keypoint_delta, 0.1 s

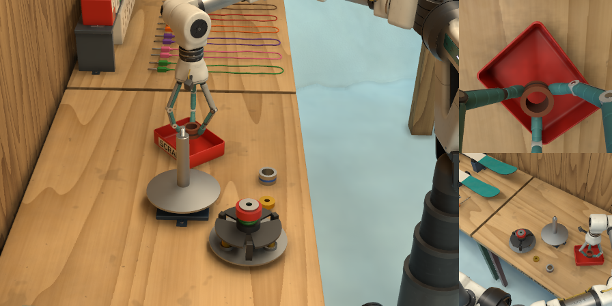R -76 1025 1675, 1 100 0, -85 1 53, 36, tips 0 -23 198, 23 13 199, -21 14 199. Camera 1082, 1 55 84, 100 -2 0

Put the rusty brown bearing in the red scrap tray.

R501530499495501503502501498t500538484i454472476m545472476
